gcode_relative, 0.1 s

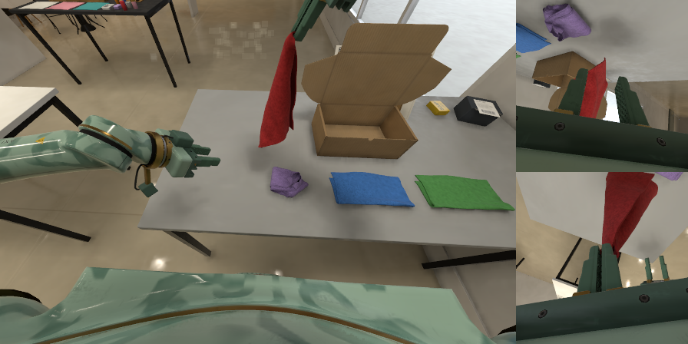R 570 -58 445, 20 38 -90, -85 -39 -35, 3. L 406 142 231, 50 -51 -70, 72 70 0, 36. Base. Head 3 56. Camera 132 4 577, 56 3 -83, 5 -100 0

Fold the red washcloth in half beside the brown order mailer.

T1 G91 G1 X0.0 Y0.0 Z0.0 A0.0 B0.0 C0.0 S0.0
